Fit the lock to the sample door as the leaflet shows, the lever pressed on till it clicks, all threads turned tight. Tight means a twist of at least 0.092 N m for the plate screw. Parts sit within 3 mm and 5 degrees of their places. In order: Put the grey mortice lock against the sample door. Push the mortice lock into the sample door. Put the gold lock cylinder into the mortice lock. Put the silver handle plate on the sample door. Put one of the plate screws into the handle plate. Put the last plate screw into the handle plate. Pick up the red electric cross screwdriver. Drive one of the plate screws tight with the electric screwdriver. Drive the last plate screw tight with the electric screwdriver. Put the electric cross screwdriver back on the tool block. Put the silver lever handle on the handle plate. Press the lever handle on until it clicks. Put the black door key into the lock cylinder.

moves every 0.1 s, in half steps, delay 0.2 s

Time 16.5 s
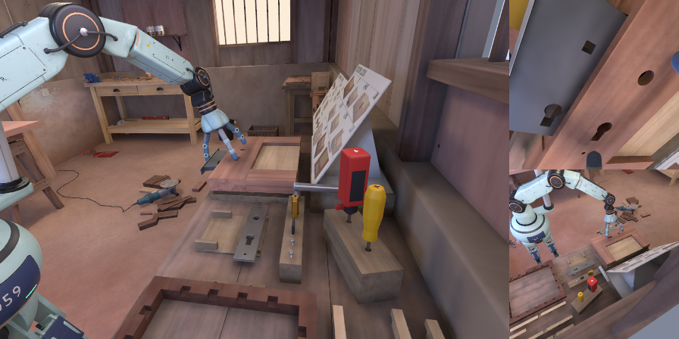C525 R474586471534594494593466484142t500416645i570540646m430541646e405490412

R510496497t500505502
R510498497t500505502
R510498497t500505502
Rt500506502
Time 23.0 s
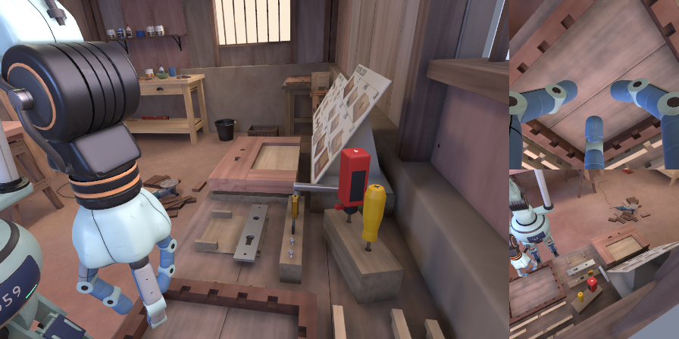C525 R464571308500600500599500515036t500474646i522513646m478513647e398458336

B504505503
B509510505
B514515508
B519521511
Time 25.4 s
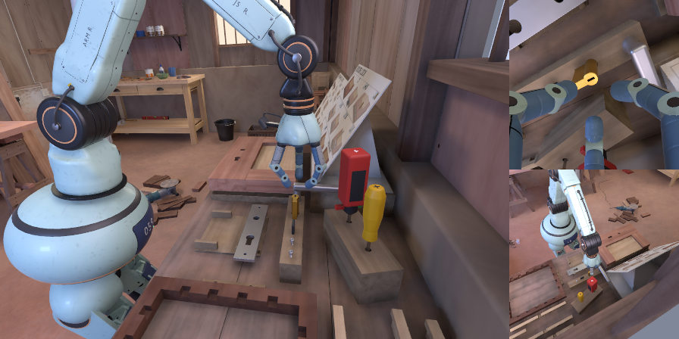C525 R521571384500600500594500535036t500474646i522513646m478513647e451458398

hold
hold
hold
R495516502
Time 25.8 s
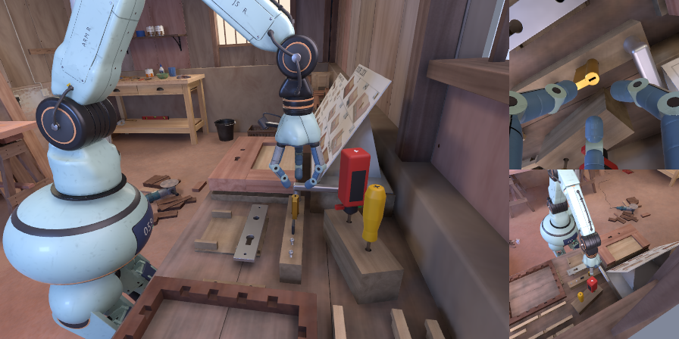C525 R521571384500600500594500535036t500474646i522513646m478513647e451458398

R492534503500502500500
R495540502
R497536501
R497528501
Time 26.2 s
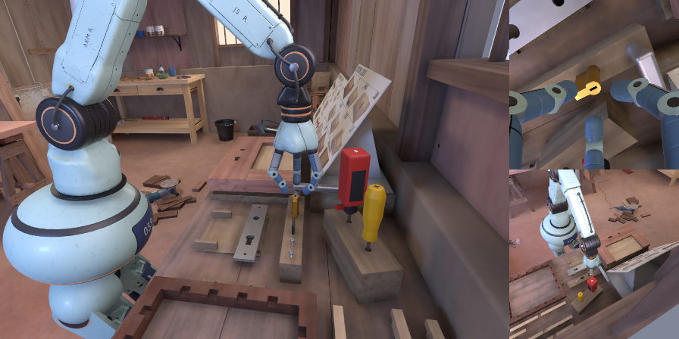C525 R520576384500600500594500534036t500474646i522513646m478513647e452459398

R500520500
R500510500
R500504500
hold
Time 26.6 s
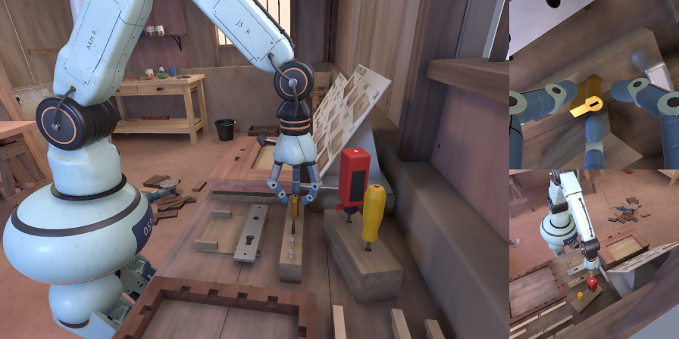C525 R519581384500600500594500534036t500474646i522513646m478513647e455461397

hold
Rt500504500i496498500m504497500
hold
Rt500504500i496498500m504497500
Rt500504500i496497500m505497500
Rt500504500i496497500m505498500
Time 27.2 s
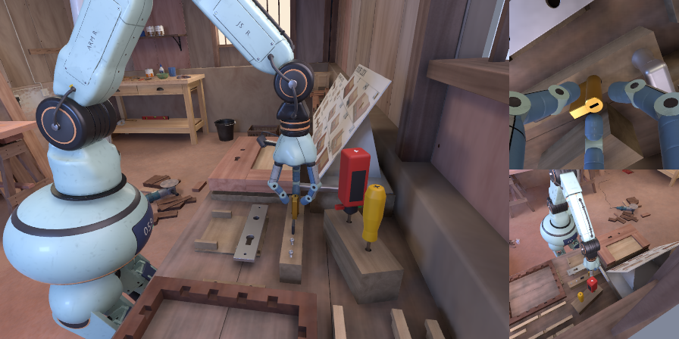C525 R519582384500600500594500534029t500477646i519512646m481511647e455461397

Rt500504500m505498500
Rt500504500i496498500m505497500
Rt500504500i496498500m505497500
Rt500504500i496498500m505497500
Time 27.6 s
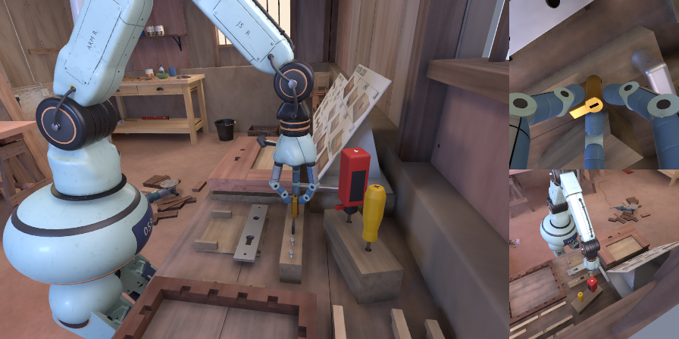C525 R519582384500600500594500534019t500482646i515509646m486509647e455461397

Rt500504500i496498500m501499499
Rt500504498i495497497m506496496
Rt500511494i485491490m517490489
Rt500517490i478487484m524486483
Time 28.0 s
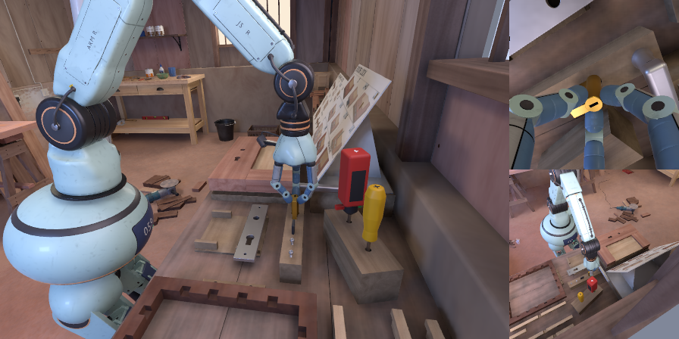C525 R519582384500600500594500534014t500485647i513508647m488507648e455461397

Rt500514493i483490489m520489488
R500496500m519489488
R500478500t500513493
R499456502
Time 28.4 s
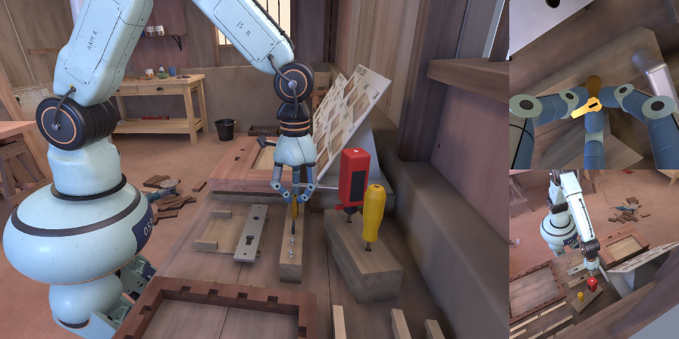C525 R519582384500600500594500534011t500486646i511506646m489506646e455461397

R495438507
R491430518
R477444547t500516492i481490488m521488486
R463468576t500518490i478488485m523486483
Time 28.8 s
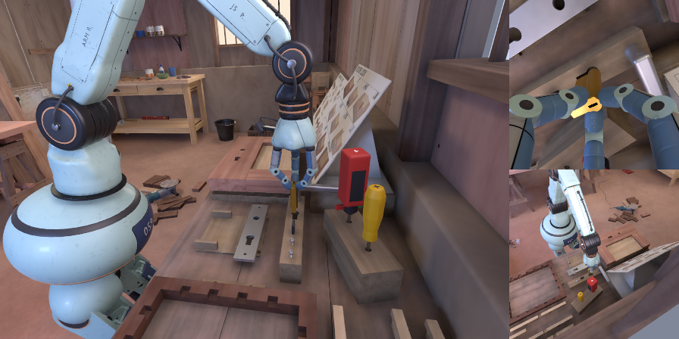C525 R519573385500600500594500534011t500486646i511506646m489506646e451458398

R455486592t500519488i476487483m525485481
R451496595
R452500593
R452502593t500519489
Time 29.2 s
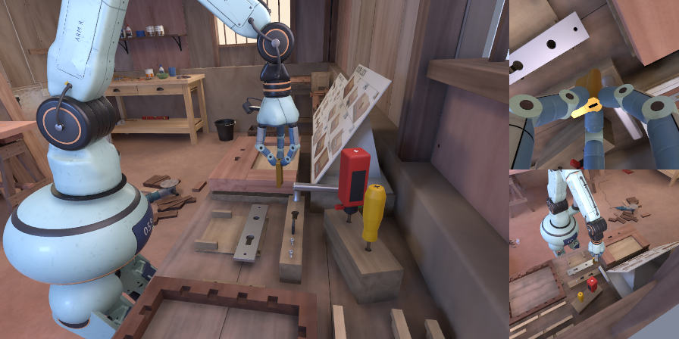C525 R510565402500600500594500534010t500486646i511507645m489506646e441452404

R451502595
R453500595
R453500595
R452500593
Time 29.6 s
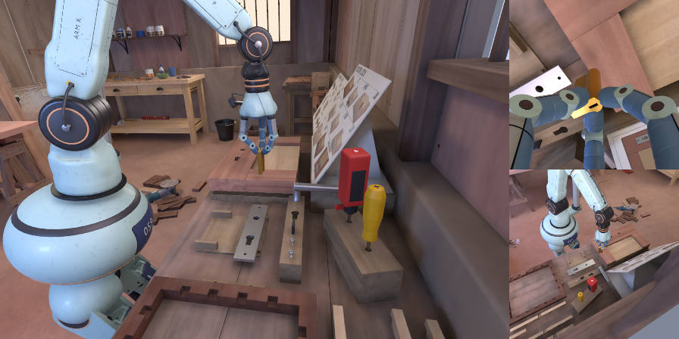C525 R500565423501600499594500534010t500486645i511507645m489506646e434449409

R456500588
R458500584
R464500574
R468500565
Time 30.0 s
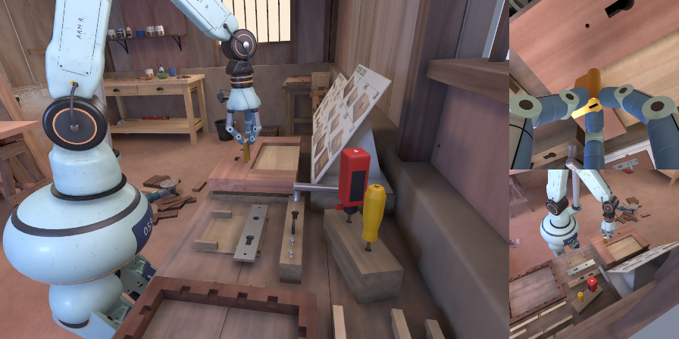C525 R490565443501600499594500534010t500486645i511507645m489506646e430447413

R473500556
R477500547
R481500536
R487500527
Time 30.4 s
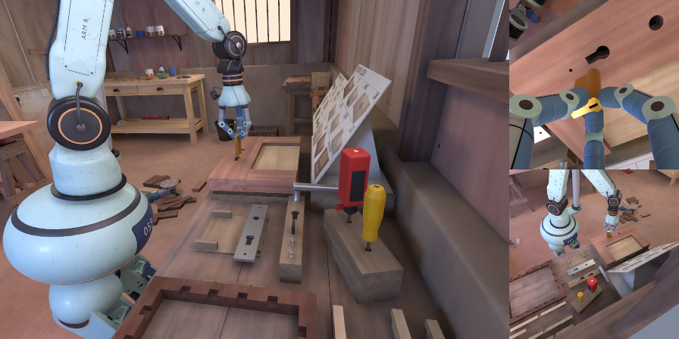C525 R483566456501600499594500534010t500486645i511507645m489506646e429447416

R494500515502500501500
R499500504
hold
hold
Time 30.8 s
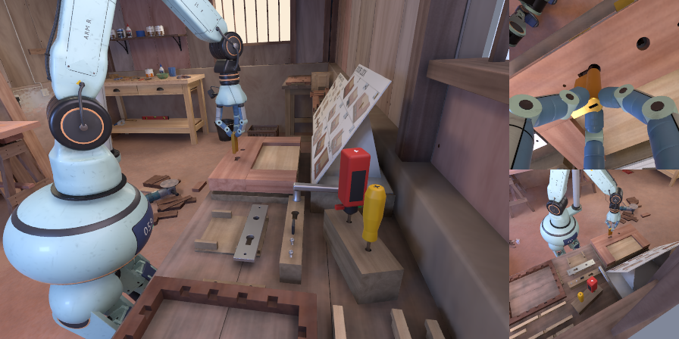C525 R481566461501600500594500534010t500486645i511507645m489506646e429448418

R502508501498502499500
R504516501495502496500
R502518501
R500516500
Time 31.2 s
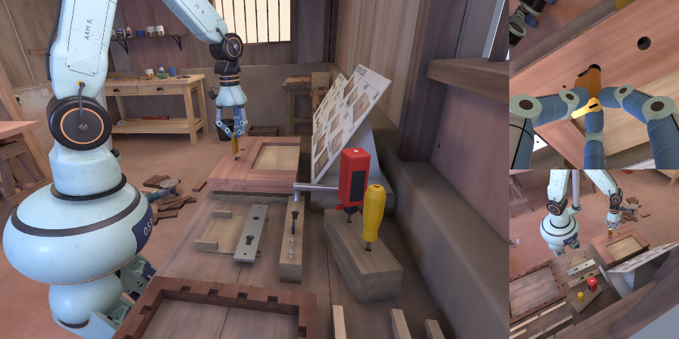C525 R481567461501600499594499533010t500486645i511507645m489506646e429448419

R501512498
R501508498
R500508500498500499500
R500508500
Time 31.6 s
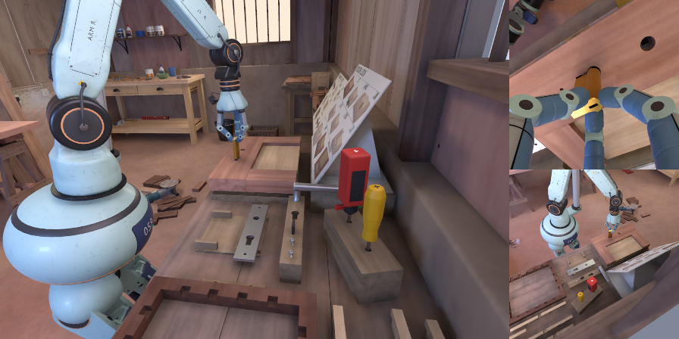C525 R482570461502600498594499533010t500486645i511507645m489506646e431449420

R500510500
R500512500
R500512500
R500512500
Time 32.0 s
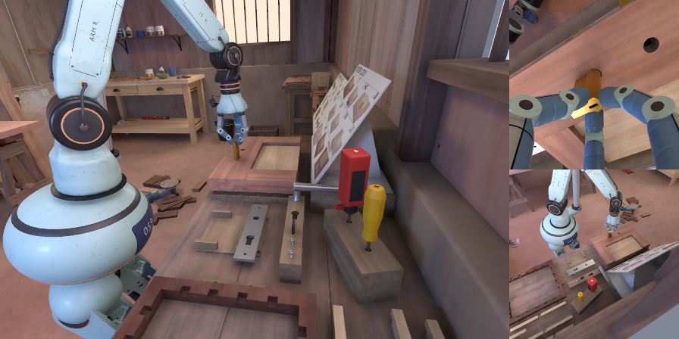C525 R482572461502600497594499533010t500486645i511507645m489506646e432450421

R500514500
R500516500
R500518500
R498520499
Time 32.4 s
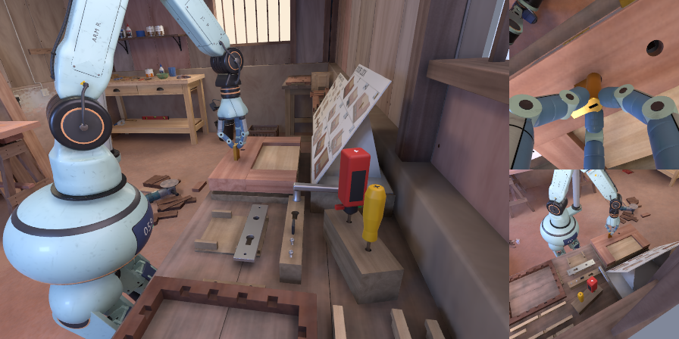C525 R482575461502600497594499533010t500486645i511507645m489506646e434451423

R498520499
R500520500
R500518500
R500516500
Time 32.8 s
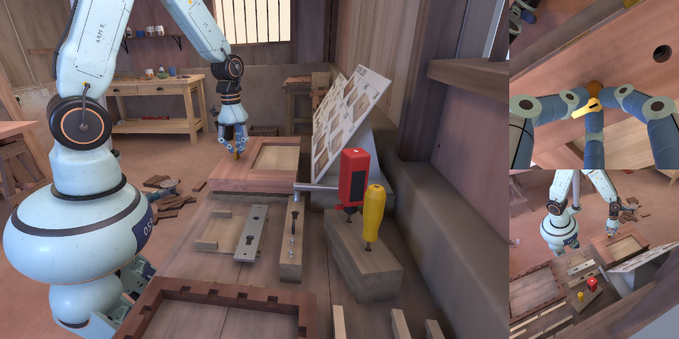C525 R482580461502600497594499533010t500487645i511507645m490506646e436452425

R500512500
R500506500
R500502500
hold
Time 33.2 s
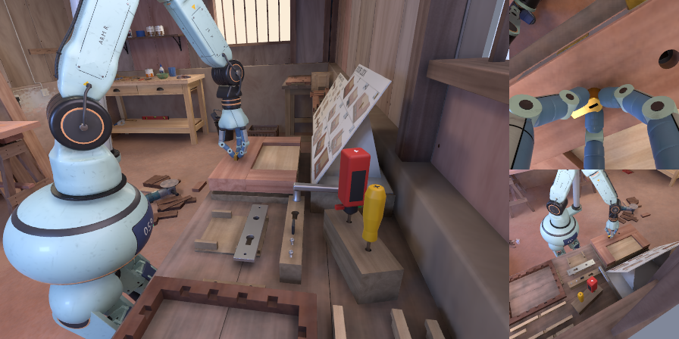C525 R482584461502600497594499533010t500487645i511507645m490506646e439454426

hold
Rt500509496i488493493m514491492
Rt500501500i499500500m501500500
R500498500t500498500i502501500m498501500
R500494500t500496500i503502500m497502500
R500480500t500489500i509505500m489506499
R502464494500502500500t500476500i521512500m477513499
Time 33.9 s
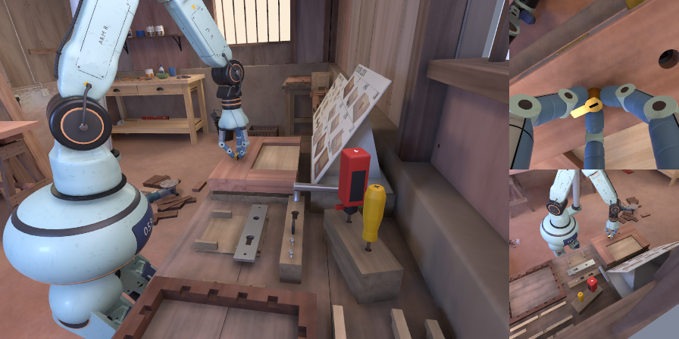C525 R482584461502600497594499533014t500484646i513508646m488508647e439454426

R507466471500508500500t500474501i524514501m475514500
R515476446502512501500
R522488423502518501500
R526496409502522501500i504502500
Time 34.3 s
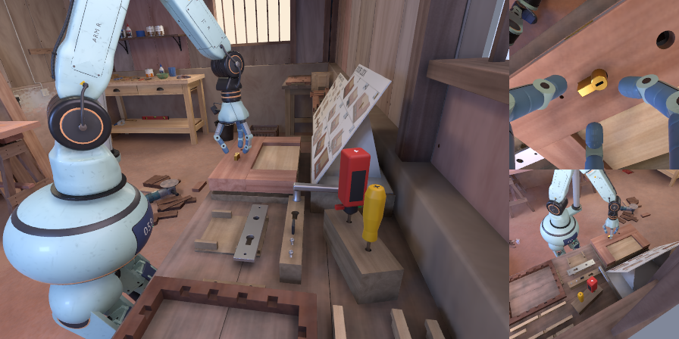C525 R482578458503600497595498531054t500464646i529517647m470517647e435451422

R528498403500522500500
R528500403499522502500
R529502402499522502500
R528500403500522500500
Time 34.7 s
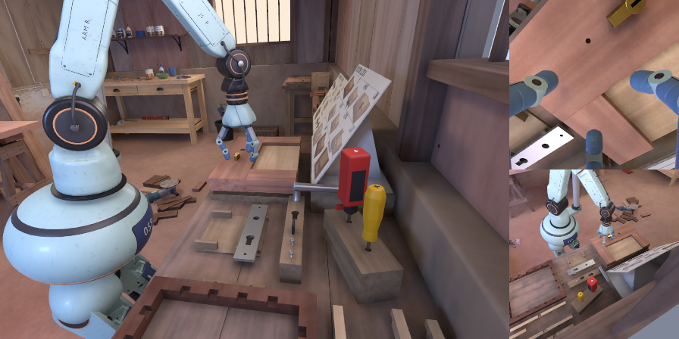C525 R488576440502600499599498516074t500455647i538523647m461523647e433449415

R528500403500522500500
R528500403500522500500
R526502403499522502500
R524504404497520501500
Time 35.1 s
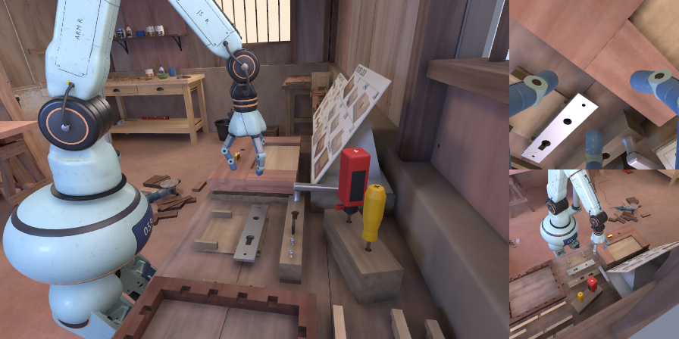C525 R494576416500600500600500497074t500455647i539523647m461523647e435449409

R517512410498516499500
R509520419498512499500
R502528432
R495530442498502499500
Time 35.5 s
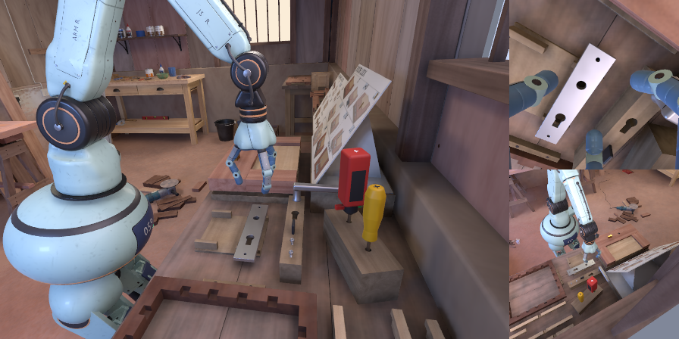C525 R498578396500600501599500484074t500455647i539523647m461523647e439451403

R492528451
R493524458
R496520468
R496514477
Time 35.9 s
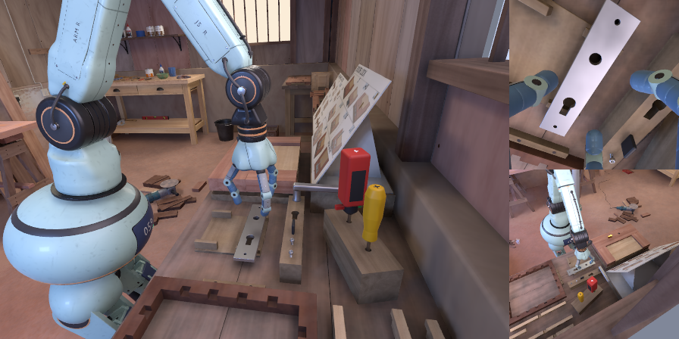C525 R497584383500600501598500482074t500455647i539523647m461523647e444453398

R498506488
R500502496
R500500500
hold
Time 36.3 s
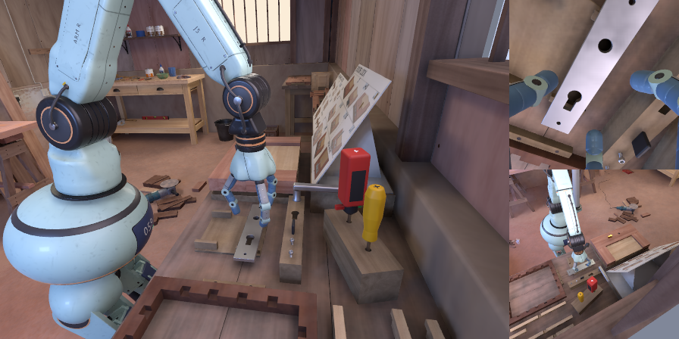C525 R497586379500600500598500482074t500455647i539523647m461523647e446455396

R500502500
R500516500
R502530501
R503536503
R501538503
R500536500
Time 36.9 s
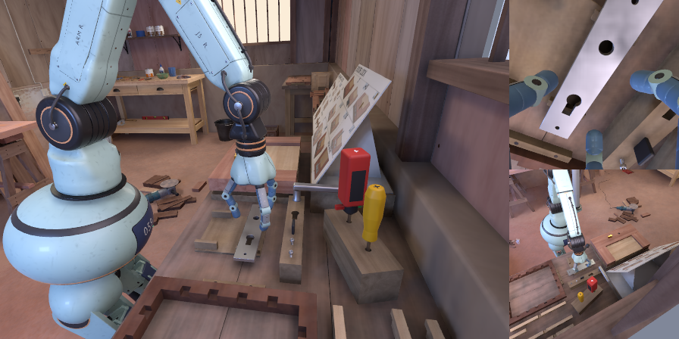C525 R497590379500600500598500482074t500455647i539523647m461523647e448456395

R500530500
R500522500
R500516500
R500510500
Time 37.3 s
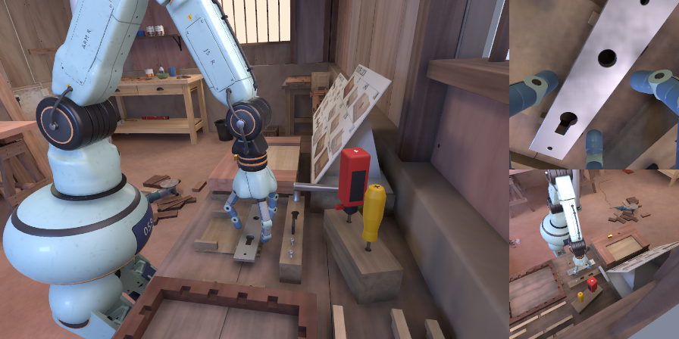C525 R497598379500600500598500482074t500455647i539523647m461523647e454460394

hold
hold
hold
Rt500505500i496497500m504497500
